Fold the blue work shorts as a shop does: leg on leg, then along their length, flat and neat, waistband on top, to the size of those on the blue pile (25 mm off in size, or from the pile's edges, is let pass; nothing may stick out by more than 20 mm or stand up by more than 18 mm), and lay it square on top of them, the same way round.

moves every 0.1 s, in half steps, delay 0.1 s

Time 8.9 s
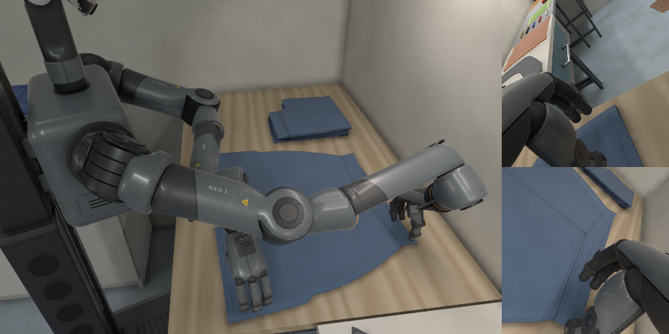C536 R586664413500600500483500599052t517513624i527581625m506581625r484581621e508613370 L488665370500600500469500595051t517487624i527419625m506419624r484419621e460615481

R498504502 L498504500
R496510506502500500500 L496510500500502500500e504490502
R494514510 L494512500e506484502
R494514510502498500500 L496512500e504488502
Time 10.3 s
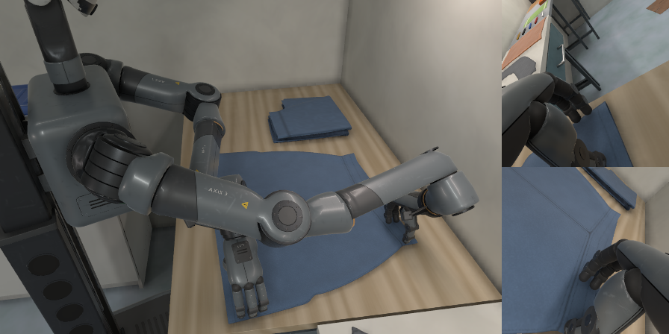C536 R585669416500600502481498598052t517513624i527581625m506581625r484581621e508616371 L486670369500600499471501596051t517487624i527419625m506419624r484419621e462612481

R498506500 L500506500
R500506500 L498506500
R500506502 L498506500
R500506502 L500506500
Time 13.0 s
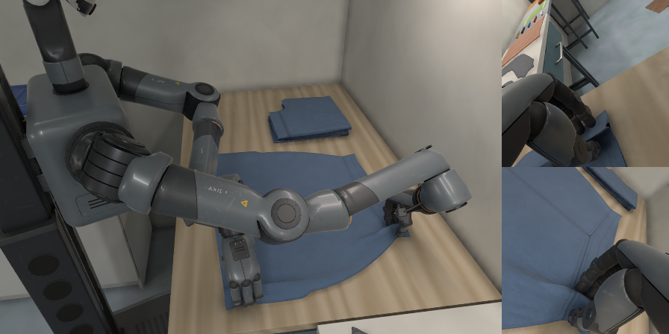C536 R584671421500600502481498598019t518526624i525561625m506562625r487557621e507617373 L485672373501600499471501596015t516473623i525441625m506440624r486442621e461613485

R500510504t499507499i499493499m500495500r501494500 L500506506t500496501i499505500m500505500r501506500
R500510504500500502500t500508499i499492499m500495500r501494499 L500508508i499506500m500505500r501506500
Rt500507499i499493499m500495500r500495499 L500508508t501495500i499507500m500505500r501506499
R500508502i499493499m500495500 Lt501493500i499508499m500506500
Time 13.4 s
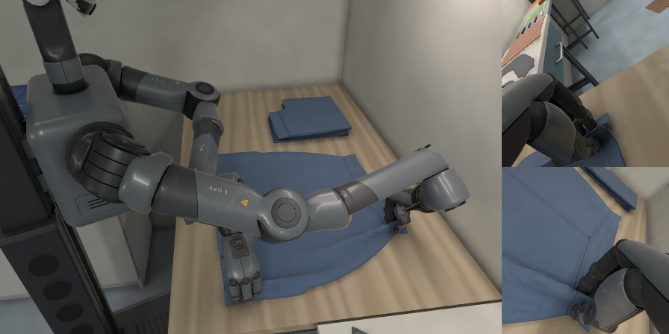C536 R583671422500600503482497598006t517532624i524554625m506556625r487550621e507617374 L485672374501600499471501596007t516469624i524445626m506445625r487449622e461613486

Rt499502500i500497499m500494500 Lt501493500m500506499
R502510498m500494499 Lt501492498i499507498m500503498
Rt500506499i500496499m500498499 L502508502t503480493i499513495m500507496r500501500
Rt501517495i499490497m500496498 Lt504471488i498519492m500509495
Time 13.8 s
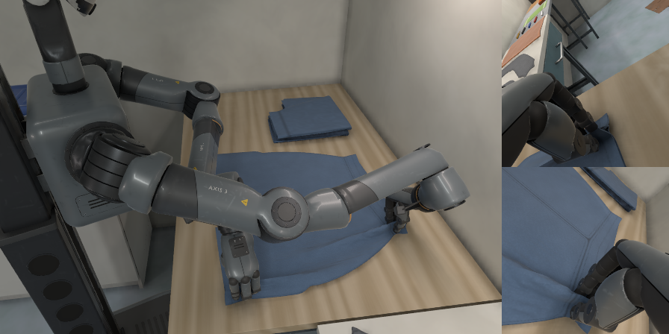C536 R583671422500600503481497598005t517531625i524553625m506551625r487548621e508617374 L484672375501600499471501596002t515467624i524448625m506448625r487452621e461613486

Rt502527490i499484494m500494496 Lt505470487i498519491m500510495
Rt503532487i498481492m500491495 Lt505471488
hold
Rt504532487
hold
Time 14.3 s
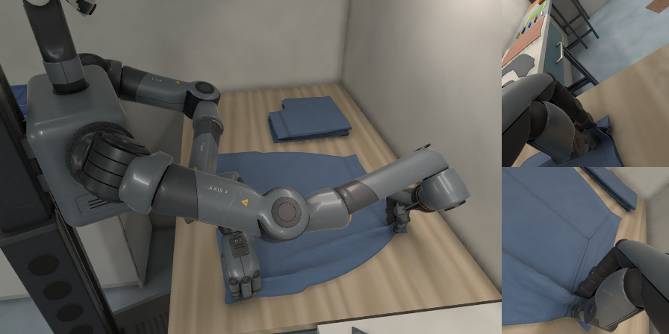C536 R583671422500600503482497598002t517532624i524550625m506552625r487548621e508617374 L485672375501600499471501596000t514465623i524449625m506449625r487452621e461613486

R500508498 L500506502
R500504500498500500500 L500498504500500500500
R500500502m500491496 L500488506498500500500
R500492506498500498500 L498476512496500500500
R498484510496500498500 L497464518494500498500
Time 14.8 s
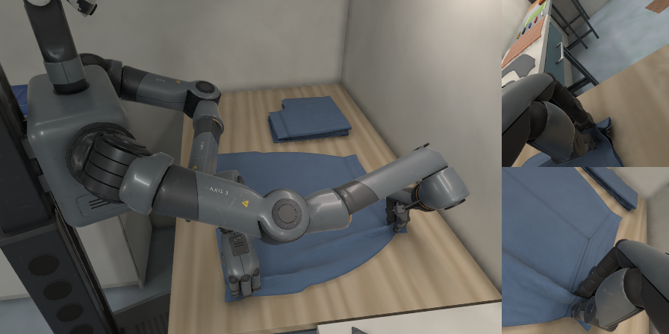C536 R583670422500600502482498598002t517533624i524550625m506551625r487548621e507617373 L485670375501600498471502596000t514464623i524450625m506449625r487452621e461612489

R497478514496502498500t504532487m500491495 L495456526490500496500
R497476516498502498500i499482492 L493450532488500496500
R495476518498502498500 L491452536486502497500
R495476520498502498500 L491454538486502497500
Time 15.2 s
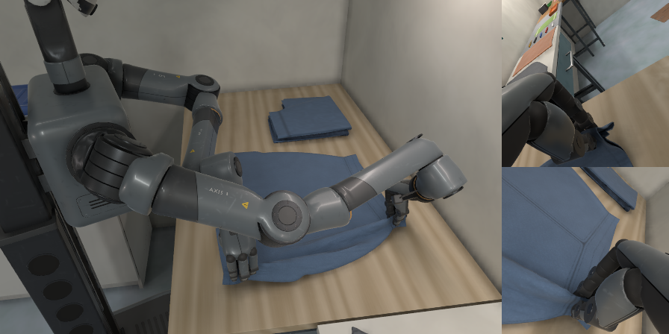C536 R583666425501600499483501598001t517533624i524550625m506551625r487548621e507617373 L484661381503600491472509595000t514464623i524450625m506449625r487452621e459611497

R497478520 L491456540486500497500
R497478522500502498500 L491456540486500497500
R495478522500502496500 L492460542486502497500
R495480520498502496500 L492460542484502497500
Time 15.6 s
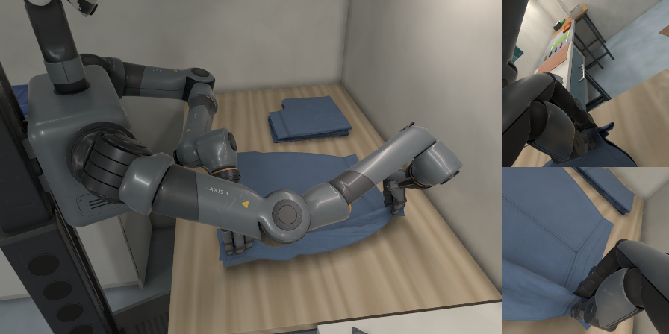C536 R582661429503600498484502599001t517533624i524550625m506551625r487548621e507617373 L482651389506598480473521594000t514464623i524450625m506449625r487452621e454611510

R495480522498502498500 L492460542484500497500
R495478524498502498500 L492458544484500495500
R495478524 L492460544484502495500
R495478524500502498500 L490460544486502497500
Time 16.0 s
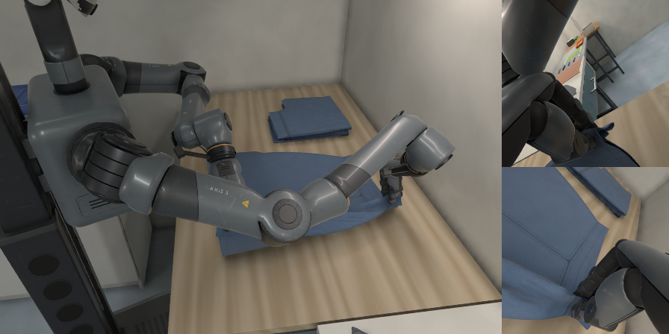C536 R581657434505600496486505599001t517533624i524550625m506551625r487548621e508617373 L481642398510594468474534591000t514464623i524450625m506449625r487452621e446611522

R497480522498502496500 L492460542490500498500
R497480520 L492460542494500498500e468458543
R495480522500502498500 L491458540496502500500
R495478522500502498500 L491458540
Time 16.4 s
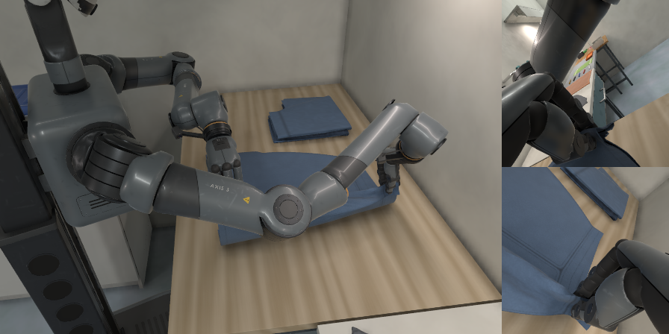C536 R580652439506600495487506599001t517533624i524550625m506551625r487548621e508616375 L479632408512591460476542587000t514464623i524450625m506449625r487452621e438605533

R495478522498502498500 L491458540
R495480522498502498500 L491462540
R497486520498502498500 L491470534
R497490516 L493478524500502500500e476550509
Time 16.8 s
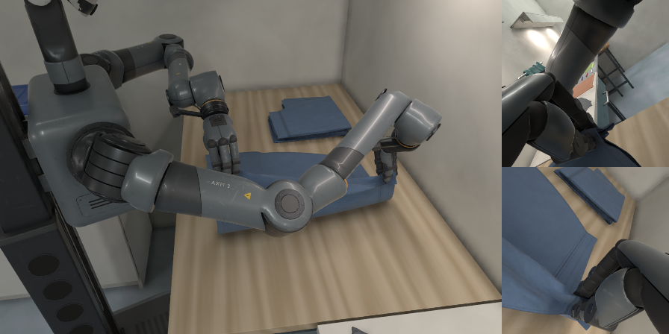C536 R579648444508600494489507599001t517533624i524550625m506551625r487548621e509614377 L477624417511591459476543587000t514464623i524450625m506449625r487452621e431594540

R498492512500502498500 L495484522e481640485
R499492514 L495484528e478686455
R497490520498500496500 L493480536502500500500e477702413
R495488524498502496500 L492478544e477688375
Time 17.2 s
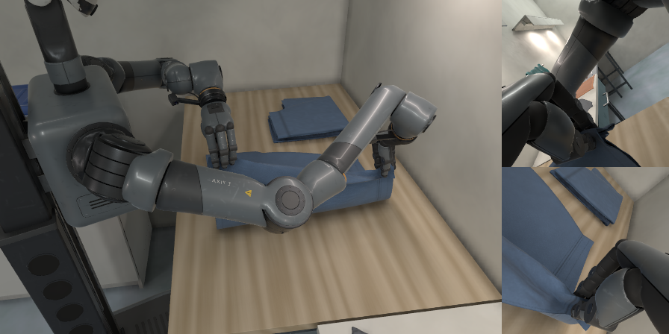C536 R579646447509599493491508599001t517533624i524550625m506551625r487548621e509614378 L476619423511590459477543587000t514464623i524450625m506449625r487452621e426617537

R495490522498502498500 L492482544500500500500e483646361
R495492520498502498500 L493486538e491600366
R497496516 L495490530502500502500e500560390
R498498510500500498500 L495496522e503532422
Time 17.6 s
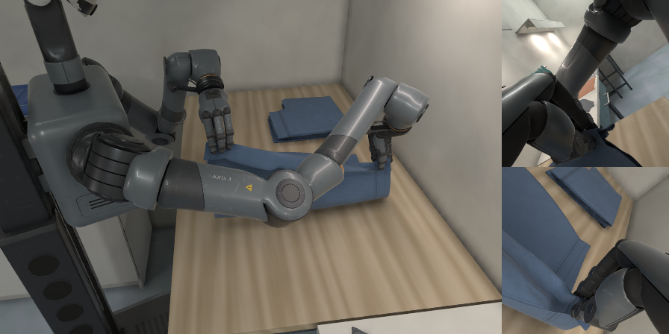C536 R578643452510599491492510599001t517532624i524550625m506551625r487548621e509613381 L474615432512590458477543587000t514464623i524450625m506449625r487452621e421650509

R500498506 L496498512e502516458
hold
R500500500
hold
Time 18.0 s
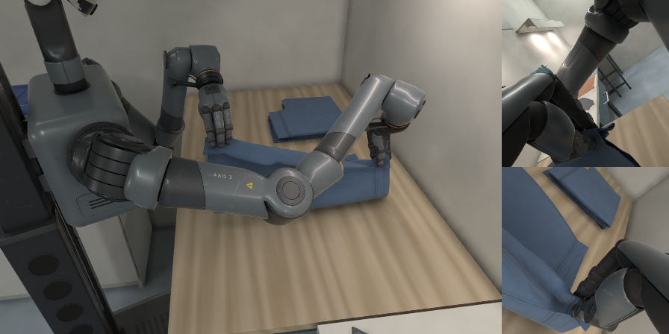C536 R577643454511599491493510599001t517532624i524550625m506551625r487548621e509612382 L474614436511590459477543588000t514464623i524450625m506449625r487452621e421655499

hold
hold
hold
hold
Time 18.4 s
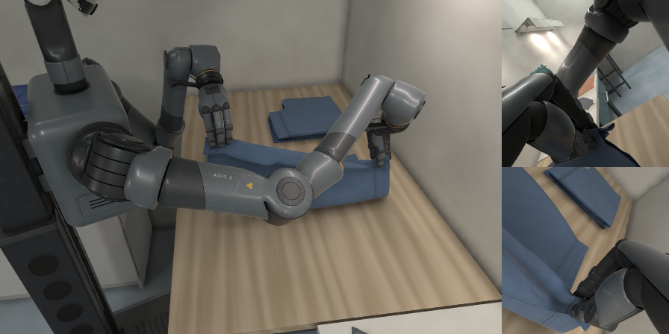C536 R577643454511599491493510599001t517532624i524550625m506551625r487548621e509612382 L474614436511591459477542588000t514464623i524450625m506449625r487452621e421655499

hold
hold
hold
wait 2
R498500506498500498500 L498500508e499508474
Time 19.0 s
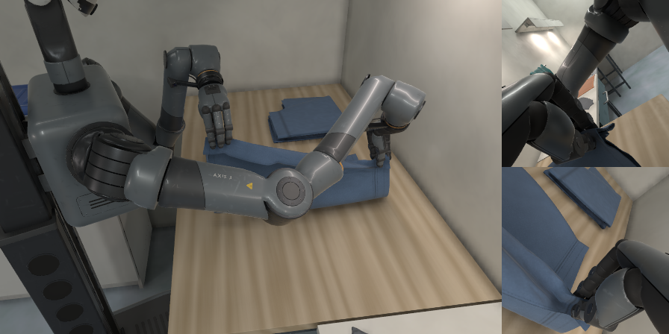C536 R577643454511599491493510599001t517532624i524550625m506551625r487548621e509612382 L474614436511591459477542588000t514464623i524450625m506449625r487452621e421655499

R496500510 L497500518498500500500e498516448
R497500516498500498500 L493500528498502500500e497518428
R495500522496500496500 L491502536498502500500e497512424
R495502528494500494500 L492506548498502500500e496508444
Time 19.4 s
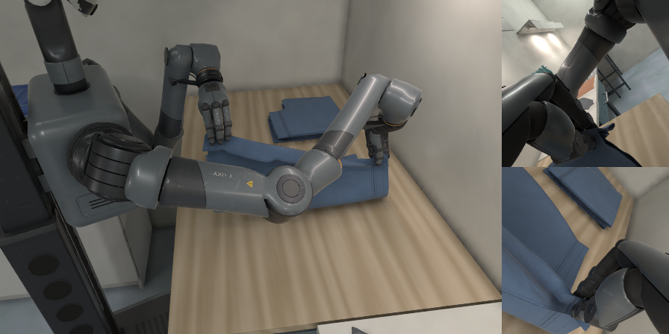C536 R577643457512599489493512599001t517532624i524550625m506551625r487548621e509612383 L473615441511590458478544587000t514464623i524450625m506449625r487452621e421658489

R493504530494500494500 L490508556498502500500e492506490
R493504532494500494500 L488510560498504500500e481504541
R493504534492498494500 L488512560498504500500e470502567
R493506532492498494500 L488514558498502500500e463502571
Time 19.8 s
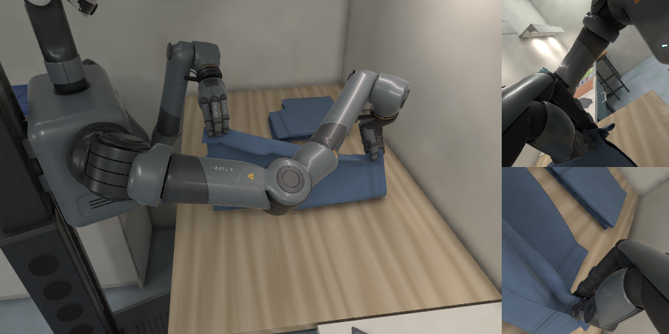C536 R576644463516597484494518598001t517532624i524550625m506551625r487548621e509611388 L471617453510589456480545587000t514464623i524450625m506449625r487452621e418659486

R493508530494500494500 L488516556496500498500e454500570
R493508530494500494500 L490520556e448496568
R493512528494498494500 L490524554498500500500e444492562
R493512528494498494500 L490530554496500500500e440490558
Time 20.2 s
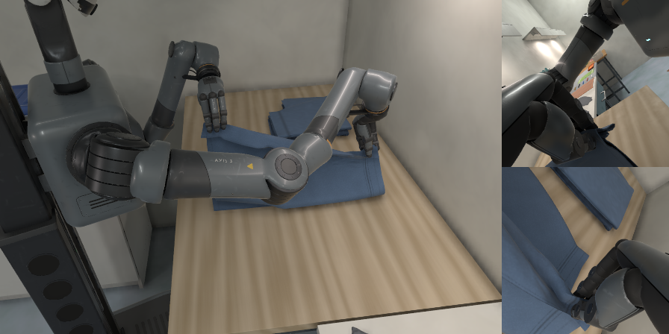C536 R574646470520596478494523597001t517532624i524550625m506551625r487548621e509610395 L469621466511588454481547586000t514464623i524450625m506449625r487452621e408659502

R495514528494500494500 L490532552e438486554
R495514528494500494500 L490534550498500500500e438482550
R495514524492498494500 L490536546496500500500e438478546
R495518522492498494500 L492538544496500500500e439476540
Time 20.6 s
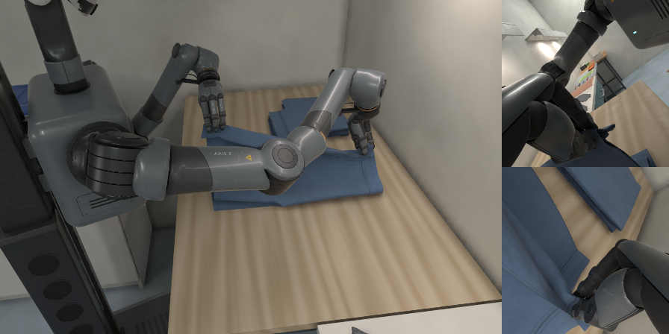C536 R573649476523594474495528596001t517532624i524550625m506551625r487548621e507609401 L467629477511587452481550585000t514464623i524450625m506449625r487452621e395656514

R495518524494498494500 L492540544496500498500e451482524
R495518522494498494500 L492544542
R495520520492498494500 L491546538498500500500
R497522518492498494500 L493548534498500500500
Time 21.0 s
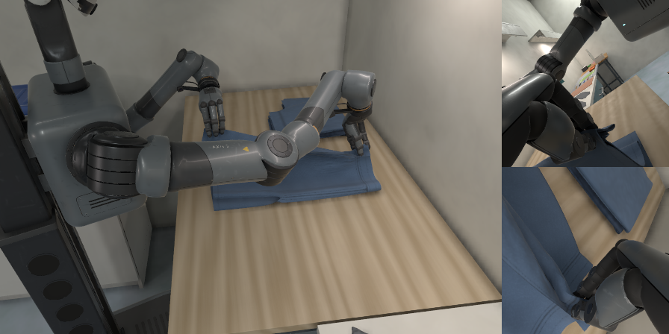C536 R572653481527591468495534594001t517532624i524550625m506551625r487548621e505608407 L465638486512585449482552583000t514464623i524450625m506449625r487452621e384653519

R497522516494498494500 L493552530498500500500
R497524514494498494500 L495554526496500500500e470492505
R498524512492498494500 L497556520496500500500e470488511
R498524510492498494500t504533487 L495560518498500500500e478498499
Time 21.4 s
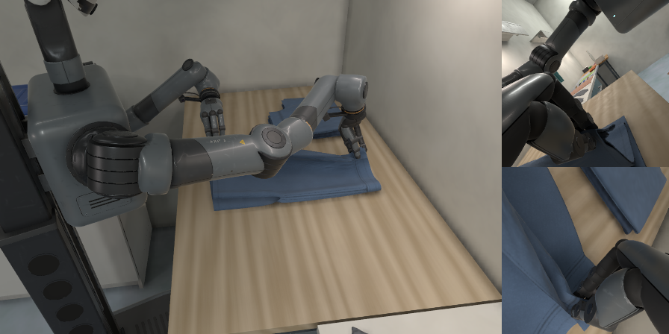C536 R571659484531588464495540592001t517532624i524550625m506551624r487548621e502607413 L464650493512584446482555582000t514464623i524450625m506449625r487452621e378653518

R498524508492498494500 L497558516498500498500e486506491
R500522504494498494500m500491496 L498552512498500500500
R500518502494498494500 L498544506498500500500
R500514500 L498534502
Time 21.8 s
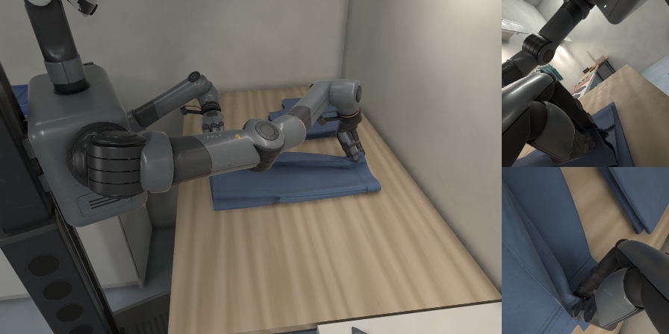C536 R571663486535584459496545589001t517533625i524550625m506551625r487548621e499607419 L463662496512582444482557580000t514464623i524450625m506449625r487451621e375653517

R500510502498500498500 L498524500
L498512500
hold
hold
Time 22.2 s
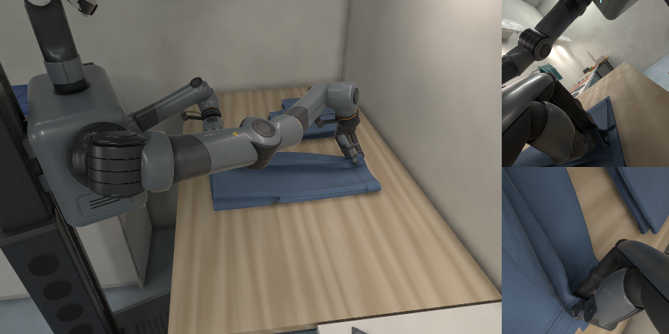C536 R571665486536583458496547588001t517533625i524550625m506551625r487548621e497607421 L463666496513582444483557580000t514464623i524450625m506449625r487451621e375653516

L500500498
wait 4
Le496494508
Le487474530
Le480456551
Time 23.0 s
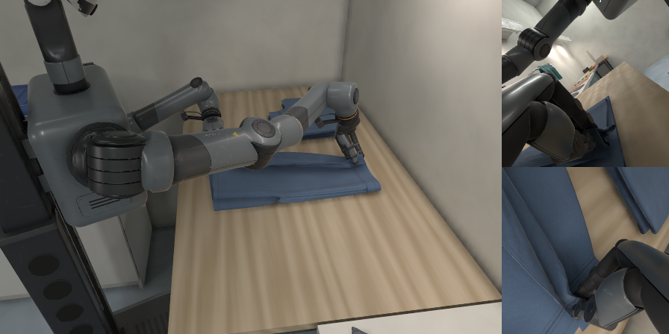C536 R571665486536583458496547588001t517533625i524550625m506551625r487548621e497607421 L463666496513582444483557580000t514464623i524450625m506449625r487451621e374653516

L500498500e480448557
Le484446555
Le488442550
Le494440548
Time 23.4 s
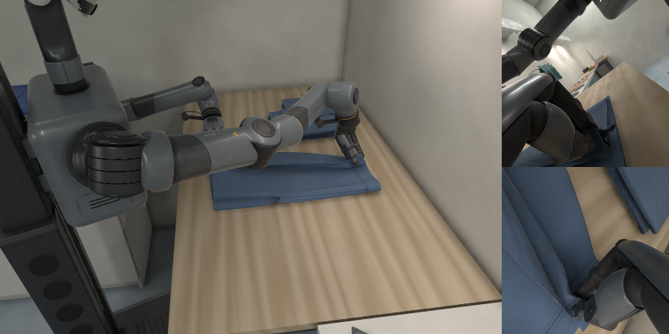C536 R571665486536583458496547588001t517533625i524550625m506551625r487548621e497607421 L463666496512582444483557580000t514464623i524450625m506449625r487451621e370642528

Le498440546
Le502440542
R502498496 L500496498e503448532
R502496494 L502490492e501476514
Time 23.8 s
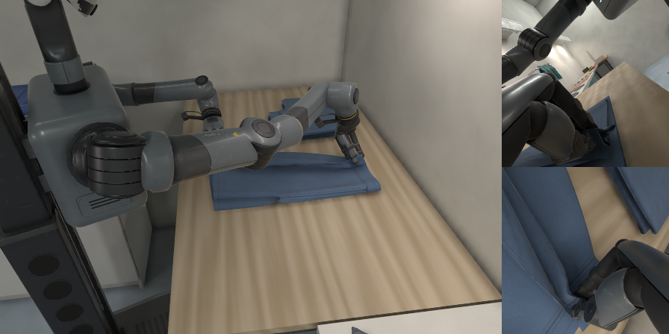C536 R571665486536583458496547588001t517533625i524550625m506551625r487548621e497607421 L463666496513582444483557580000t514464623i524450625m506449625r487451621e370629538

R502492490502500502500 L501482482e498496502
R501486486506500504500 L503472474502500502500e498496502
R505482482508502506500 L505462466504498502500
R505480476508502506500 L509454460504498500500
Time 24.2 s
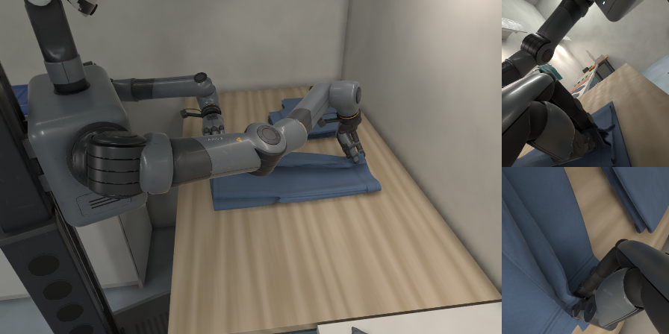C536 R571663484535585460496544590001t517533625i524550625m506551625r487548621e500609417 L464661492512583445482556581000t514464623i524450625m506449625r487452621e370626540

R505476476510502506500 L508450456504500500500
R505478474508502508500 L508450452504500502500
R505480474508502508500 L508452452504500502500
R503480474510502506500 L508452452504500500500
